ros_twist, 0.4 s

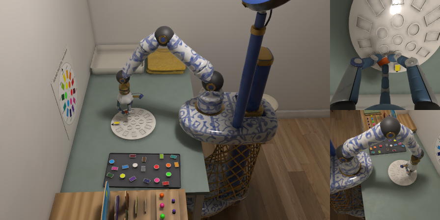R 527 -78 67, 0 1 -100, 51 86 1, 18, tips 0 -17 147, 13 8 146, -16 10 147. Base. Camera 347 1234 1262, -3 -74 -67, -100 4 0

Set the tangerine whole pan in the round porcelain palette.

twist: {linear: {x: 0.037, y: -0.078, z: -0.046}, angular: {x: 0.00, y: 0.00, z: 0.21}}
gripper: {position: 0.004}
thumb: {thumb_x: 0.000, thumb_y: 0.003, thumb_z: -0.002}
index: {index_x: -0.001, index_y: 0.005, index_z: 0.000}
middle: {middle_x: 0.000, middle_y: 0.000, middle_z: 0.000}
cmd_vel: {linear: {x: 0.000, y: 0.000}, angular: {z: 0.000}}
